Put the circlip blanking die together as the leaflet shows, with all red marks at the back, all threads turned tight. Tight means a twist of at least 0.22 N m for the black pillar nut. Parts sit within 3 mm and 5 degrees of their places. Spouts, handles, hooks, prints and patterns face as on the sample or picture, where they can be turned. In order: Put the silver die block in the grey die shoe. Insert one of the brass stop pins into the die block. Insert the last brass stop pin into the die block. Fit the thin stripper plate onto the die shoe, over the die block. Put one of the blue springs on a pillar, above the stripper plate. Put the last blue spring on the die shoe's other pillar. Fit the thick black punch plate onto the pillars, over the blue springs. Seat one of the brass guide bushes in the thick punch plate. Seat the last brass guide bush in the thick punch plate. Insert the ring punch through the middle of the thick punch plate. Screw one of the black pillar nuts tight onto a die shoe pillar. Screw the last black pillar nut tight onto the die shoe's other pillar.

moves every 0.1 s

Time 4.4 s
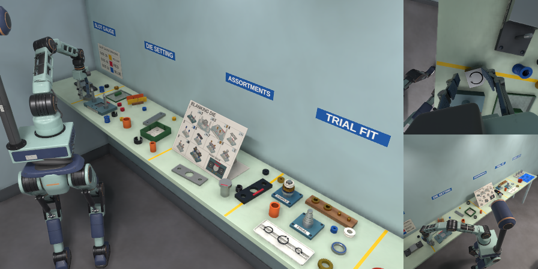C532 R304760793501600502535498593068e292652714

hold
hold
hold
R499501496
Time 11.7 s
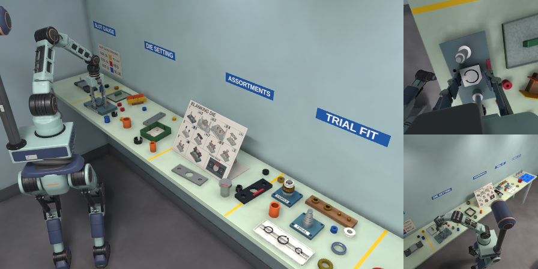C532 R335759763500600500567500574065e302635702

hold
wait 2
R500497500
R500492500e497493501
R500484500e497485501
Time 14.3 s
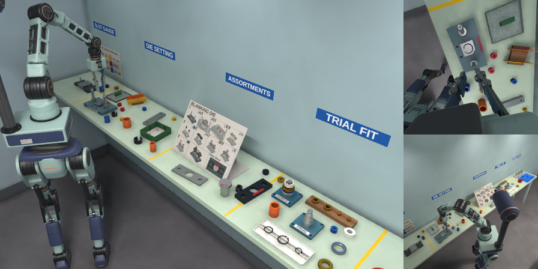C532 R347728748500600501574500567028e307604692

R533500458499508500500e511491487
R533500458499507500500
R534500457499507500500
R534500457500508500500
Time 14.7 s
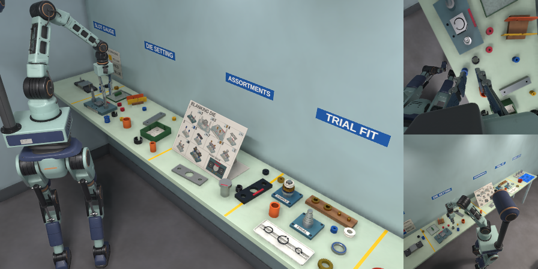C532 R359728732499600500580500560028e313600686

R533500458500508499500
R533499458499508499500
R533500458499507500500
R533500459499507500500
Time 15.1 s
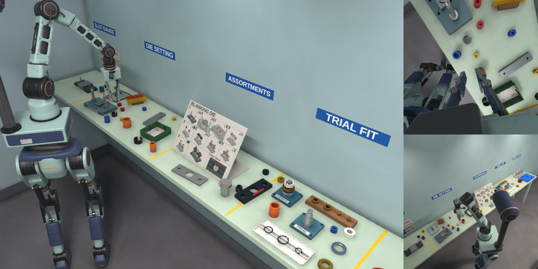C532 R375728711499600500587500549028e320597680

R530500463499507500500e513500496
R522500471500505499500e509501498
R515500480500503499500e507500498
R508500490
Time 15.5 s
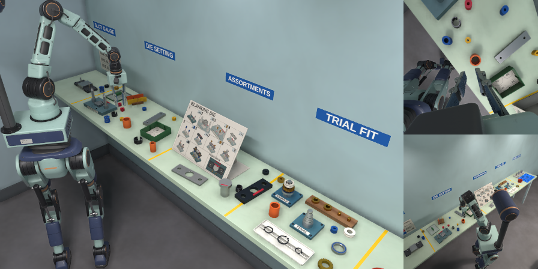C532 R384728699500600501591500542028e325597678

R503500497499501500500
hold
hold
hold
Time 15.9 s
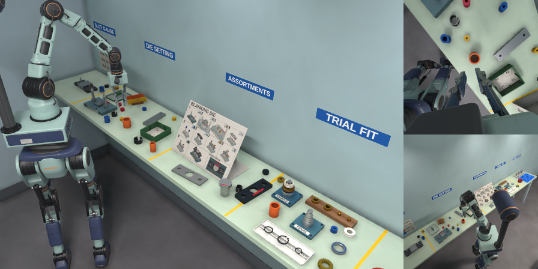C532 R386728697500600500591500541028e325597678

B499499500
B497497499
B495495499
B493493498
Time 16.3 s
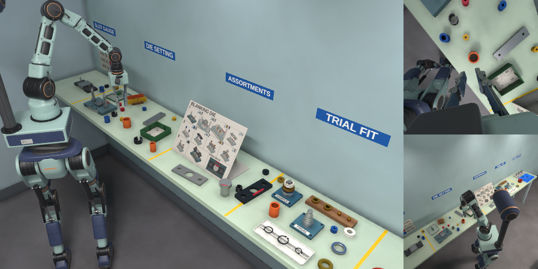C532 R387728696500600500591500541028e327597677

B490490498
B488488497
B486486497
B485485496
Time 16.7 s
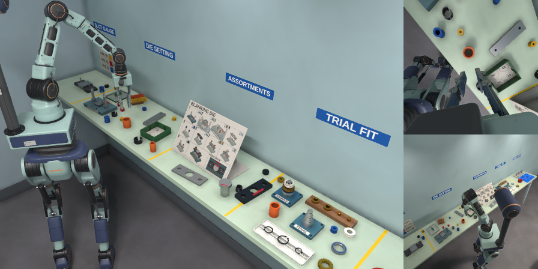C532 R392728692500600500592500540028e333597673

B483483495
B481481495
B478478495
B476476494
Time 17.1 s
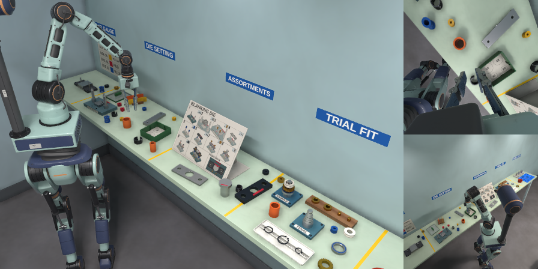C532 R404728684500600500592500538028e343597666

B475475494
B474474494
R500500500 B472472493
B471471492
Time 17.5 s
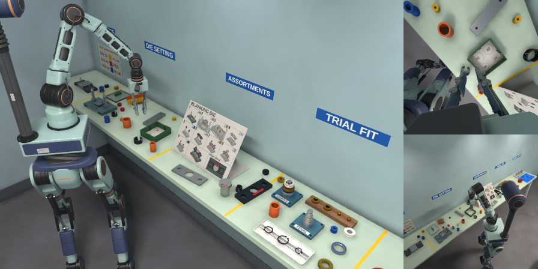C532 R418728673500600500593500537028e357597656

B469469492
B467468492
B466467492
B465466492
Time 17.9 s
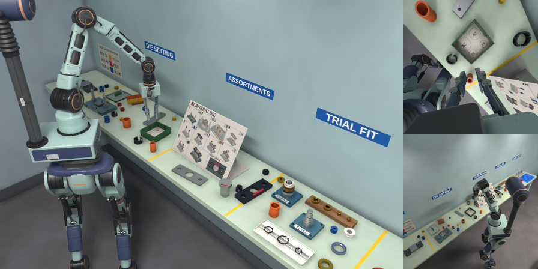C532 R435728659500600500594500534028e374597644

B464464491
B463463491
B462462491
B461461490
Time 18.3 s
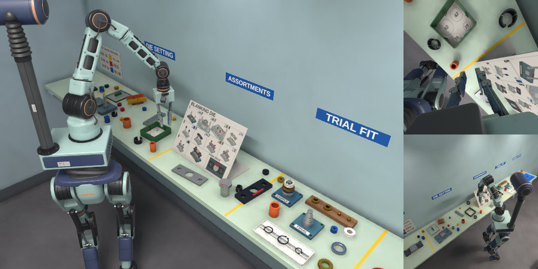C532 R455728642500600500595500532028e393597629

B460460490
B460461490
B460461490
B459460490
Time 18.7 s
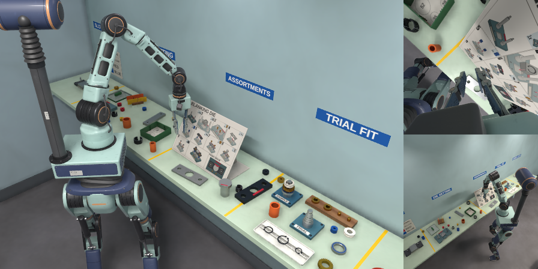C532 R472728626500600500596500529028e413597613

B459460490
B460460490
B460460490
B460459490
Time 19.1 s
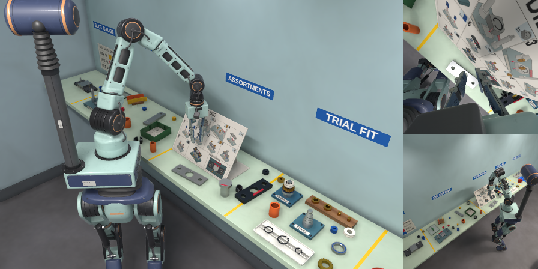C532 R495728605500600500597500526028e432597595

B459459490
B460460490
B460461490
B461462491
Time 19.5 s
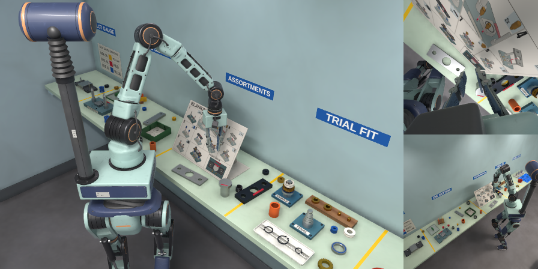C532 R515728585500600500597500523028e452597578

B462462491
B463463491
B463464491
B464465491
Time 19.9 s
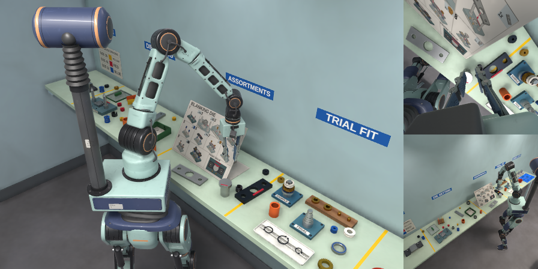C532 R532728566500600500598500520028e469597560

B466466491
B466466492
B468469492
B470470493
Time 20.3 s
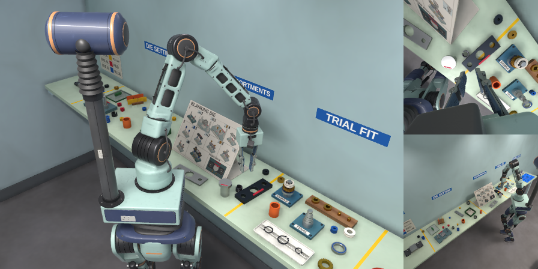C532 R547728548500600500598500518028e484597545

B472472493
B473473493
B474474493
B476476494
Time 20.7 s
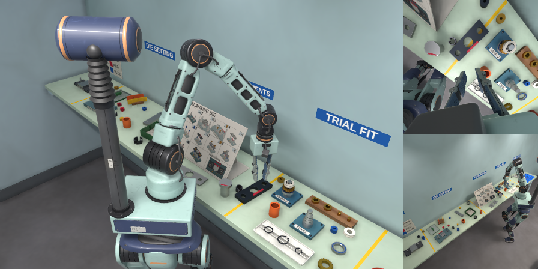C532 R559728534500600500599500516028e496597532

B478478495
B479480495
B482482496
B484483496
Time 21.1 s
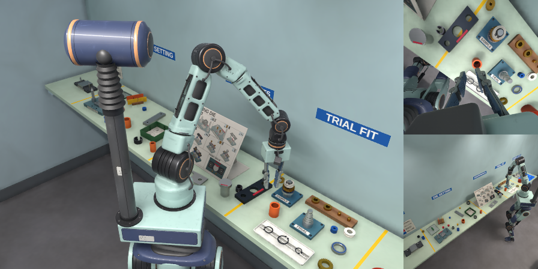C532 R567728524500600500599500515028e505597522

B486485496
B487488497
B489490498
B492492498
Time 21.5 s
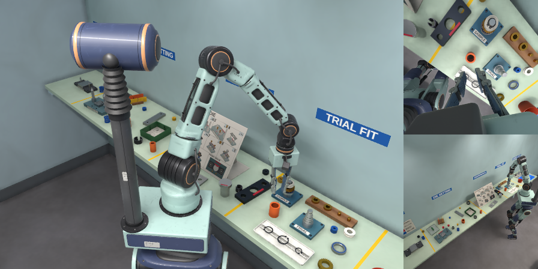C532 R573728516500600500599500514028e510597515

B494494498
B496496499
hold
hold
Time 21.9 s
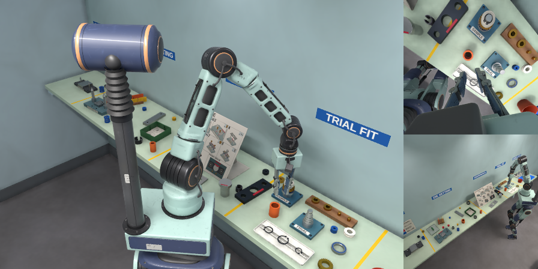C532 R575728514500600500599500513028e512597513

hold
R511501501
R525501502500501500500
R539503503500502500500
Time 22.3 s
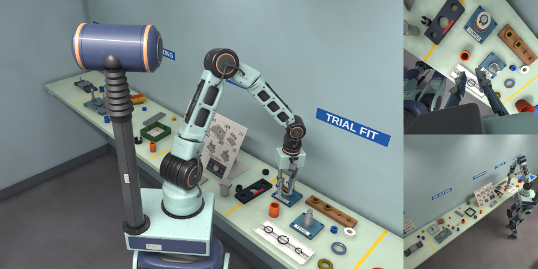C532 R579728514500600500599500513028e515599515

R548503504500503500500
R553503504500503500500
R555503504500503500500
R557503504501503499500e536531507
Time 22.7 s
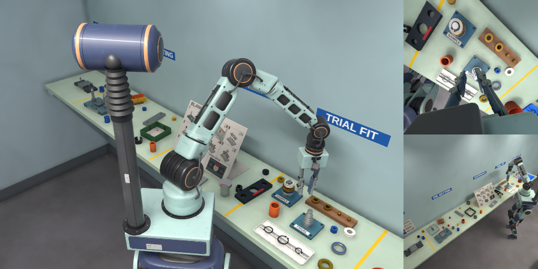C532 R603729516499600499600501508028e530610520

R556503504501503499500e536534505
R556504504500503499500
R555506504500503499500
R550516504501503499500
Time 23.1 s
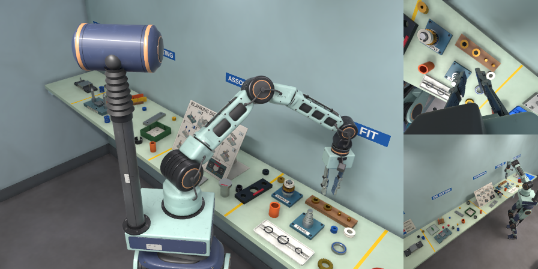C532 R627731518499600499600501504028e547627520

R543528503
R529541502501502498500
R514546501
R504537501
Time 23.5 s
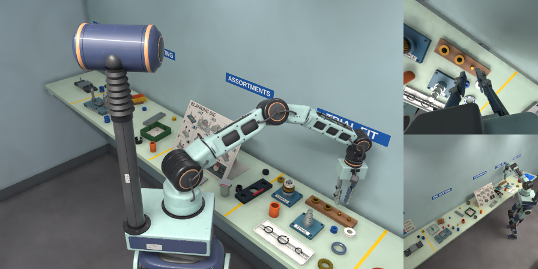C532 R640747519499600500600501501028e559645517

R501525501
R501513500
R500505500
R500501500
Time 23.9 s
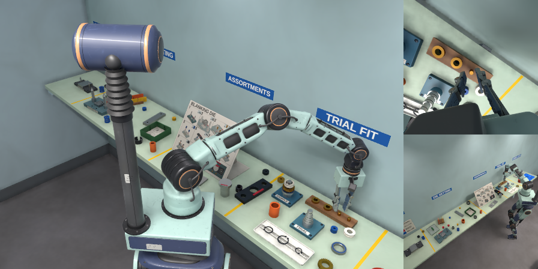C532 R640754519500600500600500501028e560648517

hold
hold
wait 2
R500506498
R500512497
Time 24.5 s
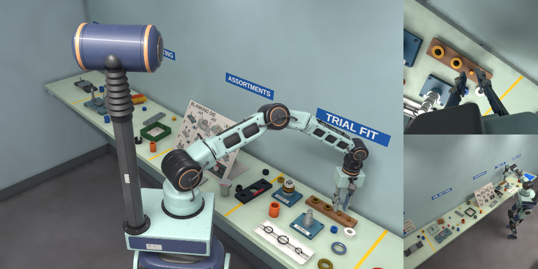C532 R640755518500600500600500501028e560648517

R500514497
R501511499e502509503
R501506500
hold
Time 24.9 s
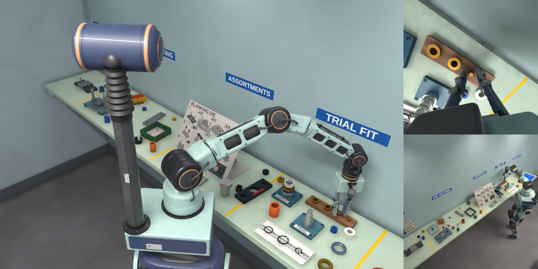C532 R640760518500600500600500501028e561652518

R500500500
hold
hold
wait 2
R500500500500500500471
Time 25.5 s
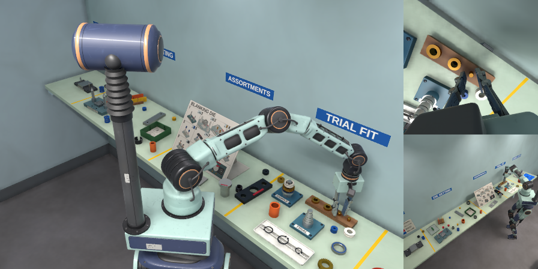C532 R640760518500600500600500501028e561652518

hold
hold
hold
hold
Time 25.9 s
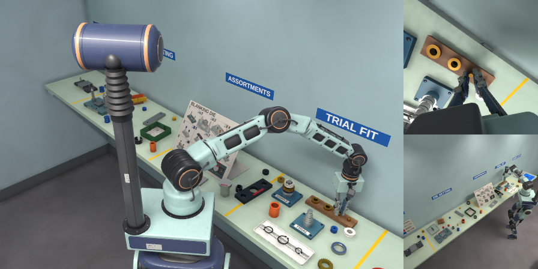C532 R640760518500600500600500501012e561652518

hold
R500496499
R500490499
R500481500
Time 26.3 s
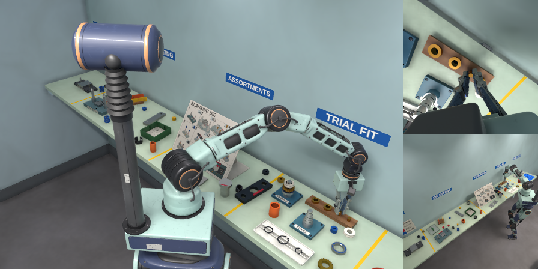C532 R640757518500600500600500501012e561650518

R500473500
R500461500
R499449500
R491443505
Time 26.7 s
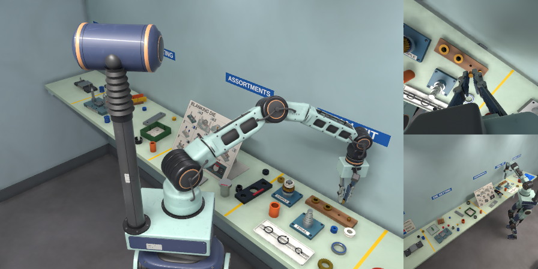C532 R640741518501600500600499501012e557641517

R477449514499502501500
R462463523499504501500e465463519
R450482530499506501500e458466524
R443496534500506501500e456469523
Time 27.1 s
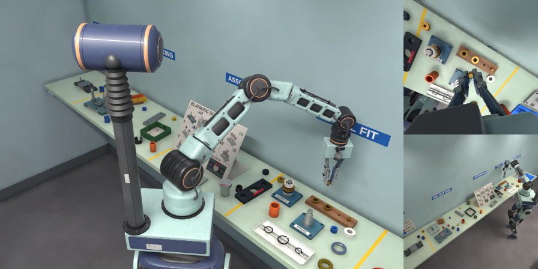C532 R622725528501600500600499494012e543625523

R443501534500506501500
R443501534499506501500
R442500534499506501500
R442500534500506501500
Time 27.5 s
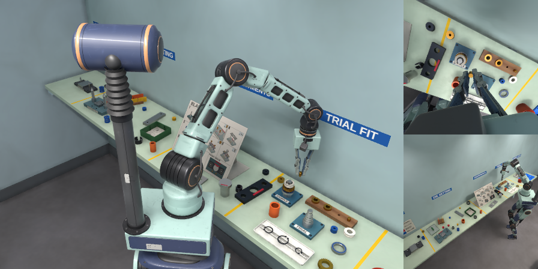C532 R598725543501600500599499485012e524614530

R442500533500506501500e458484510
R443500533500506501500e458487509
R443500534500506501500
R443500534500506501500
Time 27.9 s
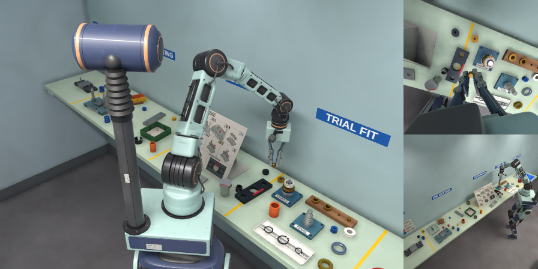C532 R573726558501600500597500476012e506607533

R442500534500506501500
R443499533500506501500
R442499534500506501500e463497502
R442500533500506501500e464499503
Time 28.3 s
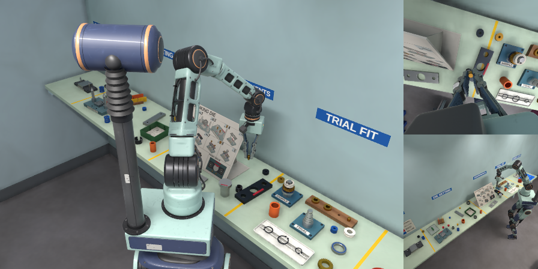C532 R548725572500600500595500468012e490604534

R443501533500506501500
R443501533500507501500
R442500534500507500500
R442500533500506500500
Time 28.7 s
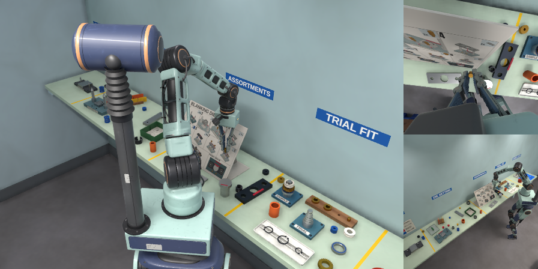C532 R523725587501600500591499458012e476605535

R442500534500506501500e469508504
R442500533500506501500e469511505
R442500534500506501500e470512505
R442500534501506501500
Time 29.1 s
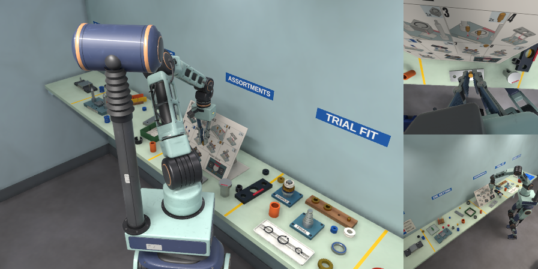C532 R502725600500600499587499451012e462609537

R442500533501506501500
R443500532500506500500
R442500533500506500500
R442501533501506501500e475523510
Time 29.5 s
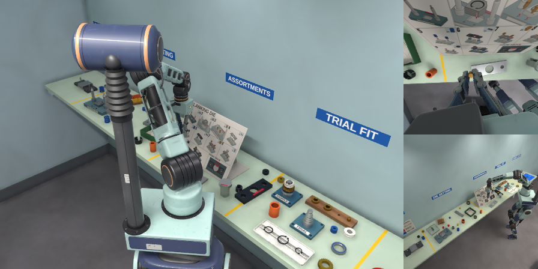C532 R477725614501600499583499444012e451617540

R443501533501506501500
R445500532501506500500
R452500529501506500500
R461500523501505501500
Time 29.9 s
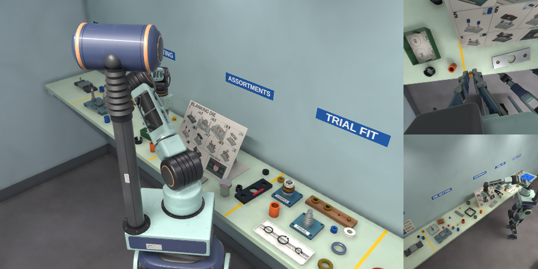C532 R453725628501600500577499436012e443628546

R472500516
R484500510500502501500
R494500504500501501500
hold
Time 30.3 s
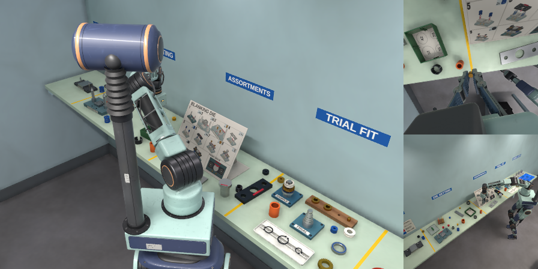C532 R445726633500600500575500434012e442634548

hold
hold
hold
hold
B501501500
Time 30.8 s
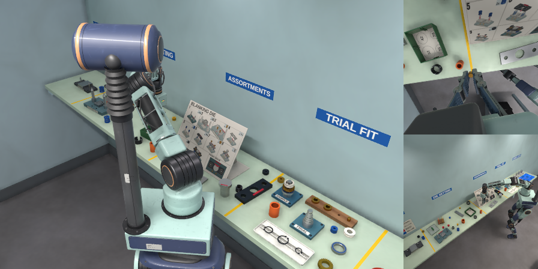C532 R445725633500600500575500434012e442633548

B503504500
B505507500
B508509500
B510512500
